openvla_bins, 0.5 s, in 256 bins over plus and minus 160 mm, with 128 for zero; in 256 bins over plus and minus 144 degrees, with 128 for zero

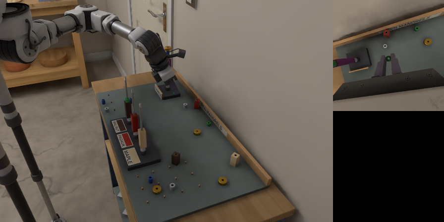R 33 -82 1090, 42 65 64, 31 56 -77, 15. Base. Camera 685, 0 -81 -58

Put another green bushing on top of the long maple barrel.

97 127 40 128 132 131 1 128 128 128
